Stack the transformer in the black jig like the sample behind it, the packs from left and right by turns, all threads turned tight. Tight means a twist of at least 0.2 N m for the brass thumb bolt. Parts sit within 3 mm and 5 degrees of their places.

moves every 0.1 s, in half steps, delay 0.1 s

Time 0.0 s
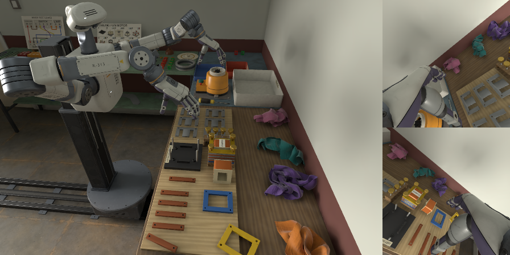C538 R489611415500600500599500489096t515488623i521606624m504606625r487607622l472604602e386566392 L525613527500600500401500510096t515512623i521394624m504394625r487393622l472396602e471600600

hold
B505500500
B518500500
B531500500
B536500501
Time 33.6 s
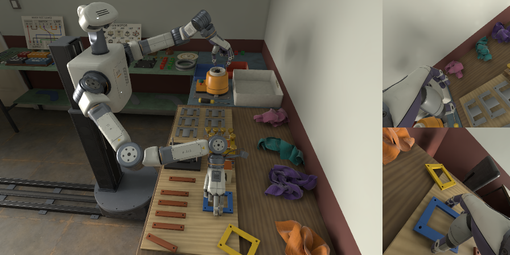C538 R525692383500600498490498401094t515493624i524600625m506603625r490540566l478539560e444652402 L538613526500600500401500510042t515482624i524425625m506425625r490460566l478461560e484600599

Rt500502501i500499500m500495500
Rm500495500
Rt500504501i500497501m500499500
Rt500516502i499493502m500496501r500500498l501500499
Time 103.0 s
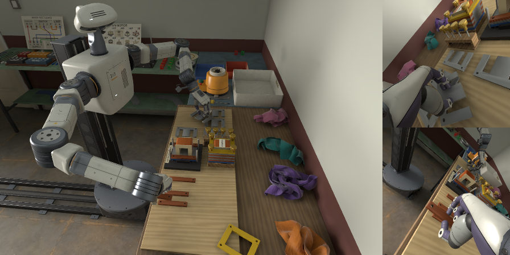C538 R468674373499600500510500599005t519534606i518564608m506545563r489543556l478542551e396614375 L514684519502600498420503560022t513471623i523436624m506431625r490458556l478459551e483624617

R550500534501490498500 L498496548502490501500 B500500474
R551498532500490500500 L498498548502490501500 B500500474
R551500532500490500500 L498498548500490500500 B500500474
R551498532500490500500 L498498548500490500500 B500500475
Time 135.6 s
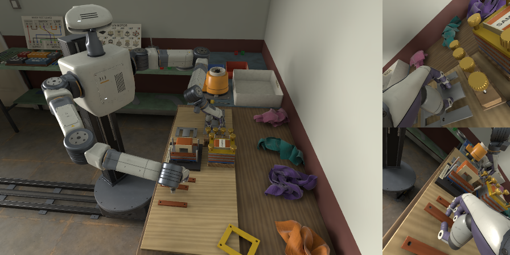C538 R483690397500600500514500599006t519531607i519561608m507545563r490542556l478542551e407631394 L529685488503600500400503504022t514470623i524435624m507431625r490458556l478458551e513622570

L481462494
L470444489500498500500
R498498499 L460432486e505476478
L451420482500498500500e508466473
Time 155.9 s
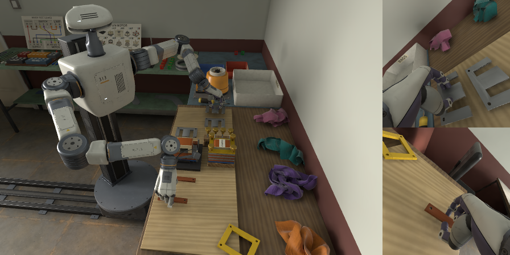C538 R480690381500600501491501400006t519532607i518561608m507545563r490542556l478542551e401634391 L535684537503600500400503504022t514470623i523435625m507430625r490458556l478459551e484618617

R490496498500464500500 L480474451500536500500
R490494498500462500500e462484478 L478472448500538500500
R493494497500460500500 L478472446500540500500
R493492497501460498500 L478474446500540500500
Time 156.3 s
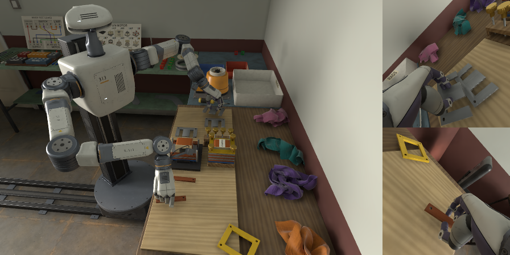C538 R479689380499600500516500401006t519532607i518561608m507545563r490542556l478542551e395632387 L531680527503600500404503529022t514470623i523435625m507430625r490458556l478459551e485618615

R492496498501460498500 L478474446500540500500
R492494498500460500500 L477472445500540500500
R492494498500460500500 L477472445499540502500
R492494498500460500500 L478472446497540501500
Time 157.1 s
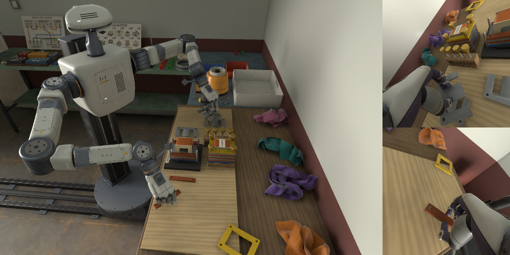C538 R476687379500600500570500429006t519532607i518561608m507545563r490542556l478542551e376628380 L522669503502600498439502579022t514470623i523435625m507430625r490458556l478459551e495613606

R492494498500460500500e470492493 L478472446500540500500e528480467
R493494497500460500500t500519490i504480487r500501500e472490494 L478472446500540500500e528476462
R493494497501460498500e474490495 L478474446500540500500e528478458
R492496498501460498500 L478474446500538500500e527480460
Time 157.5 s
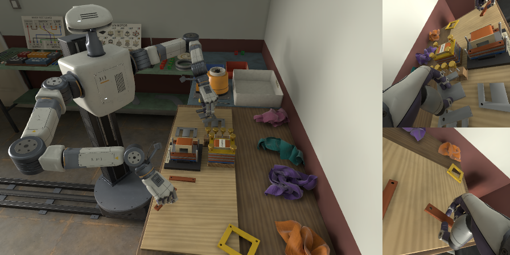C538 R474687379499600500586501449006t518532607i518561608m507545563r490542556l478542551e372627379 L518665493501600498460502592022t514470623i523435625m507430625r490458556l478459551e500610600

R492494498500460500500 L478474446500538500500e527480455
R493494497500460500500 L478476446497540501500e525480450
R493494497500460500500 L478480446499540502500
R491494496501460498500 L478480446500540500500
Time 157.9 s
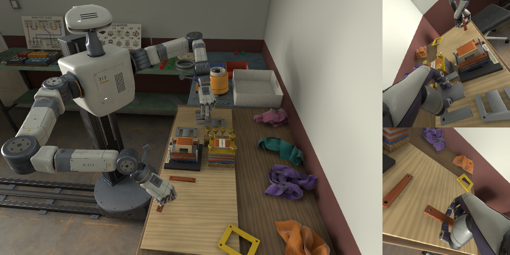C538 R473686378500600500598500479006t517532607i518561609m507545563r490543556l478542551e367625379 L513660481500600498491502600022t514470623i523435625m507430625r490458556l478459551e507605588

R492494498501460498500 L478480446500540500500
R492494498500460500500 L478484446498540499500
R492494498500460500500 L478488446500540500500
R492494498500458500500 L478492446500538500500
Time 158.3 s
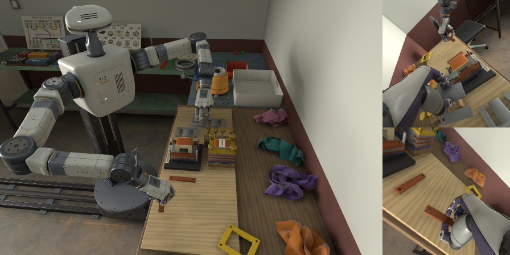C538 R471685378500600500600500504006t517532607i518561609m507545563r490543556l478542551e366626379 L509657471499600498516502599022t514470623i523435625m507430625r490458556l478459551e510604578

R492496498500458500500 L478494446500540500500
R492496498500460500500 L478498448500540500500
R492494498500460500500 L478500446498540499500e512502426
R493494497498460499500 L478500446498538499500
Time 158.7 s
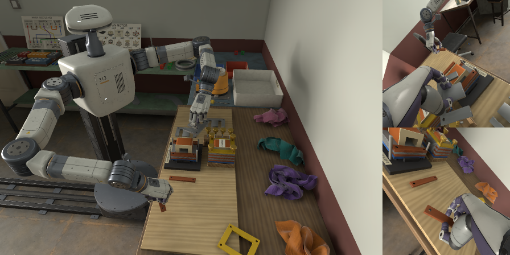C538 R470684377500600500595500532006t517532607i518561609m507545563r490543556l478542551e367628379 L505657459498600499544502590022t514470623i523435625m507430625r490458556l478459551e514605564

R493494497498460499500 L480502447498538499500
R492496498500460500500 L478502448500538500500
R492494498500458500500 L478504446500540500500
R492494498500458500500e529496504 L478504446500540500500
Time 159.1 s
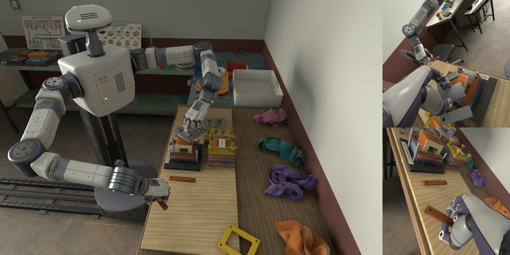C538 R468683377500600500582500558006t517532607i518561609m507545563r490543556l478542551e371630380 L500657448498600499567502574022t514470623i523435625m507431625r490458556l478459551e516607548

R492494498500460500500 L478504446500540500500
R493494497500460500500 L478504446499540497500
R493494497500460500500 L478504446499540497500e477506410
R492494498499460502500 L478506448500538500500e472508408
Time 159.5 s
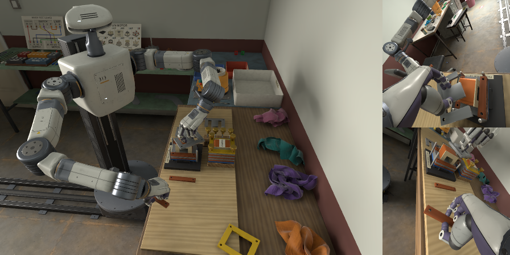C538 R467682376501600500558499581006t517532607i518561609m507545563r490543556l478542551e379629381 L496659435498600499587502549022t514470623i523435625m507431625r490458556l478459551e512611525

R492494498499460502500 L477504445500538500500e464506406
R492494498500460500500 L477506445500540500500e455506407
R492494498500460500500 L479512449501538498500
R492494498500460500500 L481526454501534498500
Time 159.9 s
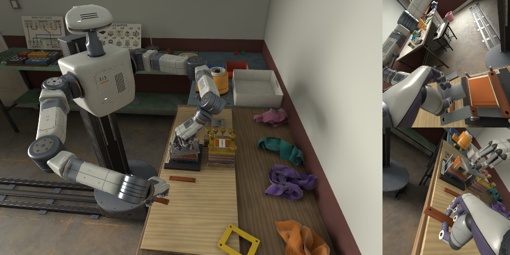C538 R465681376500600500536500593006t517532607i518561609m507545563r490543556l478542551e385629383 L492661426498600500597502526022t514470623i523435625m507431625r490458556l478459551e506612510

R494496499500462500500 L483544461498528499500
R496494500500466500500 L487556470498524499500
R496496500499478502500 L494552489500516500500
L497540507501510498500
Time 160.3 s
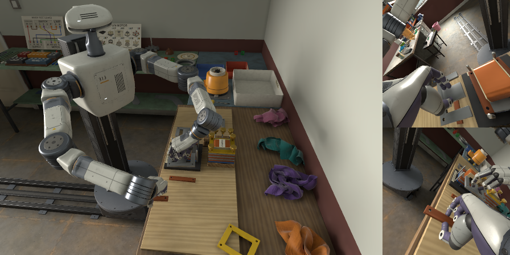C538 R464680376501600501511499599006t517532607i518561609m507545563r490543556l478542551e393628385 L489671418498600500600502506022t514470623i523435625m507431625r490458556l478459551e496617495

L501522527
L502512534500502500500
L503504523
L500500509
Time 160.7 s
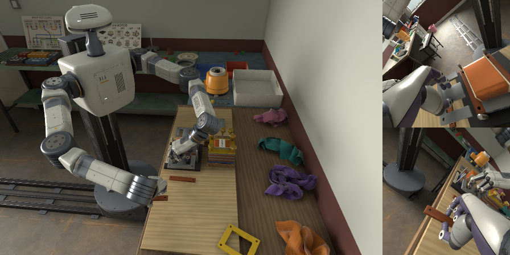C538 R464680376500600500509500600006t517532607i518561609m507545563r490543556l478542551e394627386 L489676423498600500600502503022t514470623i523435625m507431625r490458556l478459551e498621497

hold
hold
L498496508
L501496518502502501500e510492511
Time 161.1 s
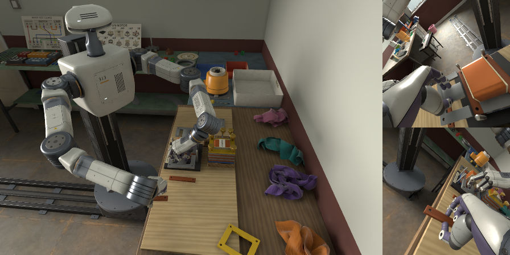C538 R464680375500600500510500600006t517532607i518561609m507545563r490543556l478542551e394627386 L489676424498600501600502503022t514470623i523435625m507431625r490458556l478459551e499621499

L501496522e514492517
R500498500 L502498521e515494520
L501498518
L502498519
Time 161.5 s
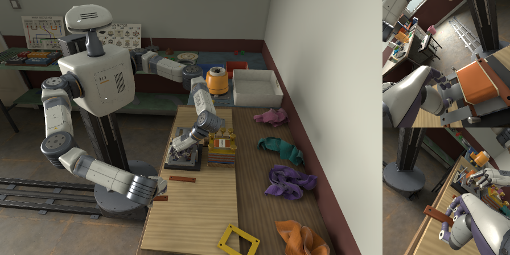C538 R464680375500600500510500600006t517532607i518561609m507545563r490543556l478542551e394628386 L489676428498600501600502502022t514470623i523435625m507431625r490458556l478459551e502620503

L502496521
L503498523
L502498525
L502498525
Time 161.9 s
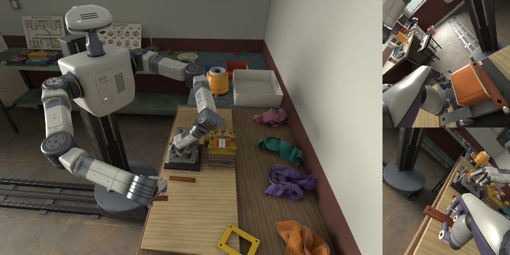C538 R464680375500600500510500600006t517532607i518561609m507545563r490543556l478542551e394628386 L490676432498600501600502502022t514470623i523435625m507431625r490458556l478459551e504620506

L501498518
hold
hold
hold
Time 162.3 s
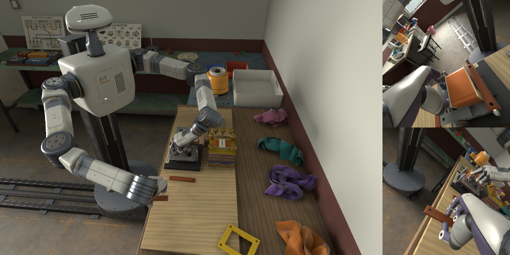C538 R464680375500600500510500600006t517532607i518561609m507545563r490543556l478542551e394628386 L490676435498600501600502502022t514470623i523435625m507431625r490458556l478459551e506620510

hold
L500500500t505472489
Rt503518490i504480485 Lt504481494i499507498m499511496r500500502l500500501
L500500500t502498499i500497500m499501499r500501504l501502503
Lt501511501i500490501m499494500r500501506l501502507
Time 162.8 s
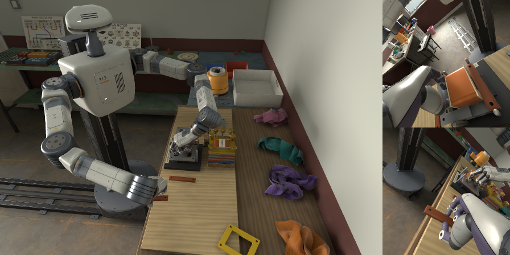C538 R464680375500600500510500600006t517532607i518561609m507545563r490543556l478542551e394628386 L490677435498600501600502502022t514470623i523435625m507431625r490458557l478459551e506620510

Lt501514501i500489501m499493500r500501504
Lt501514502
Lt500506501r500500502l500500502
Lt500501500
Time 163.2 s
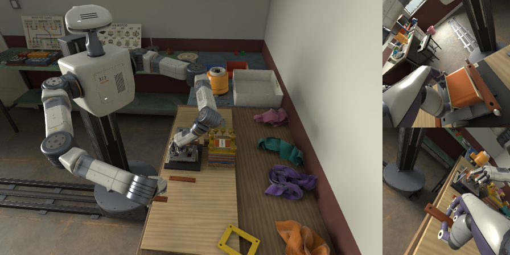C538 R464680375500600500510500600006t519532607i518561608m507545563r490543556l478542551e394628386 L490676435498600501600502502042t515481624i523425625m506424625r490459562l479461558e506620510

L500498500r500500502l500500501
L499488497m500501500r500500502
L498480490
L496486474499500497500
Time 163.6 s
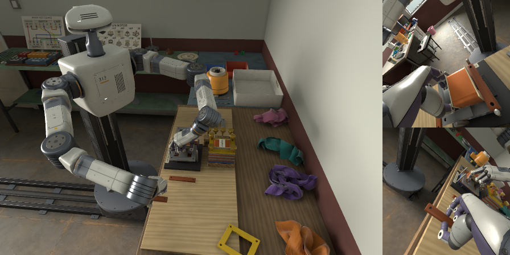C538 R464680375500600500510500600006t519532607i518561608m507545563r490543556l478542551e394628386 L490675434498600501600502502044t515482624i523424626m506424625r490459565l478461559e506620510

L495498458r500501501
L495508447499500497500
L494512445499500497500
L496518461e466502458
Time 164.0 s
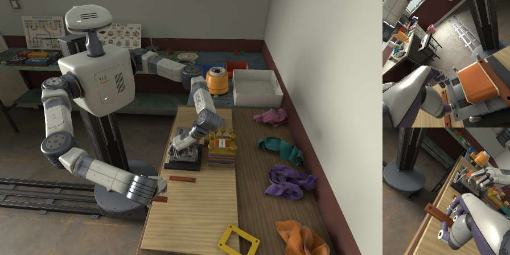C538 R464680375500600500510500600006t519532607i518561608m507545563r490543556l478542551e394628386 L489675424499600501600501502043t515482624i523424626m506425625r490460566l479461559e499620499

L498522481
L500518500499500497500
L500510509
L503502517
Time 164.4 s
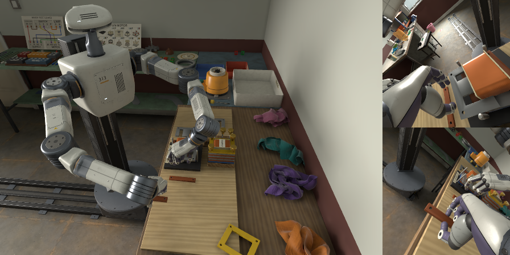C538 R464680375500600500510500600006t519532607i518561608m507545563r490543556l478542551e394628386 L489679422501600501600499502043t515482624i523424626m506425625r490460566l479461559e497621497

L501500516
L503500512
Li501501500
hold
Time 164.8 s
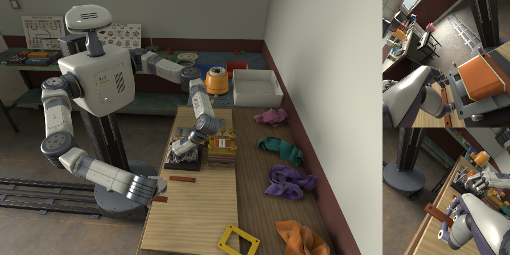C538 R464680375500600500510500600006t519532607i518561608m507545563r490543556l478542551e394628386 L489679424501600500600499502043t514482624i523424626m506425625r490460566l479461559e499621499

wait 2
L498490490t500499500
L497478483500494500500
L499462497500476500500
R501498503t500519490 L503450523500458500500
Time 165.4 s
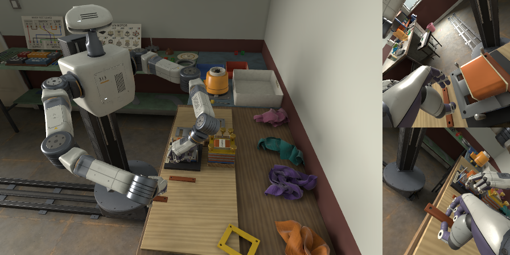C538 R464680375500600500510500600006t519532607i518561608m507545563r490543556l478542551e394628386 L489677423501600501600499504043t515482624i524425626m506425625r490460566l479461559e498620498

R512496523507500499500 L505440551499438502500
R524492544516500499500 L504436568497424501500e569446642
R534488566526498496500 L503454570497416501500e555448648
R542486581531498494500 L502476567498414504500e536452637
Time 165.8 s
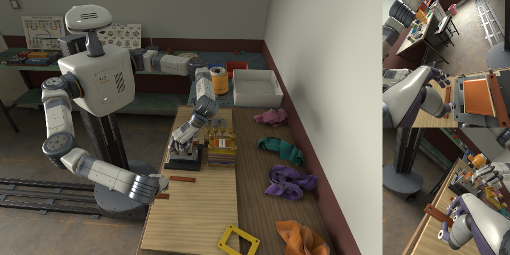C538 R466679380500600506510494599006t519532607i518561608m507545563r490543556l478542551e396629387 L490665431501600500590499543042t515482624i524425626m506425625r490460566l479461559e510613519

R547486590536498494500 L502494567498414504500
R549486590537498495500e537522526 L502498567499416502500
R546486587535498496500e537520526 L500498564499422502500
R542488581530498496500e532522526 L499498559499428502500e488428574
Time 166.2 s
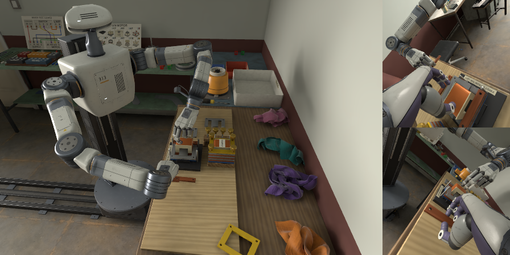C538 R475676398504596529507471595006t518532607i518561608m507545563r490543556l478542551e402633391 L490662445500600499550501587042t515482624i524425626m506425625r490460566l479461559e515603545

R539490577530500496500e531526528 L499502555499430502500e483438556
R537490572530500496500e531524529 L501506551499432502500e492478551
R536490569528498495500 L503512552500432500500e501520547
R536492565526498496500 L507522558500426500500
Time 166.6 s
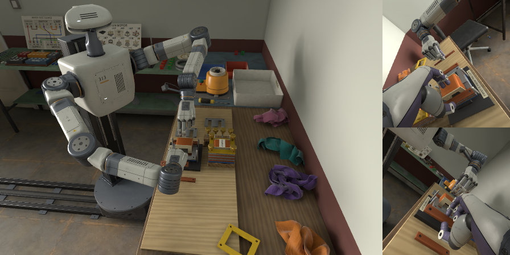C538 R484674415505587549506450587006t518531607i518561608m507545563r490543556l478542551e409638397 L490663456500600498502502600042t515482624i524425626m506425625r490460566l479461559e513592558

R531498558521498497500 L506534564500418500500
R518510541514500498500 L503542565498414499500
R508522526 L503544565499414497500
R502518510 L505548566501414498500e509528471
